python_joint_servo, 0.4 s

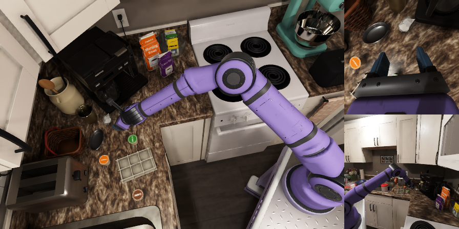R joints 8 56 36 82 -88 22 -112, 1057 122 106, 66 15 -74, 23 -97 1, 66. Camera 523 328 950, 35 -37 -86, -82 -57 -8
arm.servo_j([0.139, 0.985, 0.621, 1.431, -1.544, 0.377, -1.956])
arm.gripper.move(0.066)

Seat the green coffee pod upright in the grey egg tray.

arm.servo_j([0.130, 0.967, 0.602, 1.468, -1.590, 0.362, -1.888])
